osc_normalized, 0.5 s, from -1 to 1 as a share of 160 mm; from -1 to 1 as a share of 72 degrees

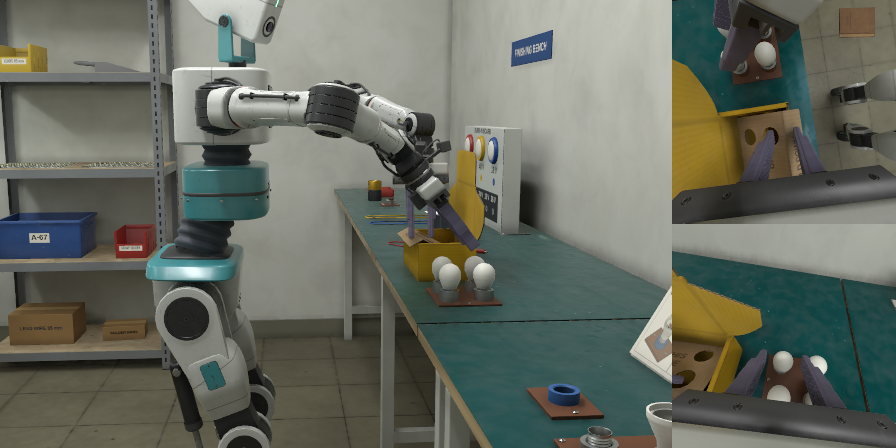R 577 -205 116, 62 1 -79, 1 -100 0, 63. L 502 -36 107, 0 -18 -98, -100 -1 0, 35. Base. Camera 215 -1750 393, 5 99 -15, 100 -5 0

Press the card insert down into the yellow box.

[0.000, 0.000, 0.000, 0.000, 0.000, 0.000, 0.02, -0.003, 0.025, 0.131, 0.000, 0.000, 0.000, 0.45, 0.000, 0.000, 0.000]
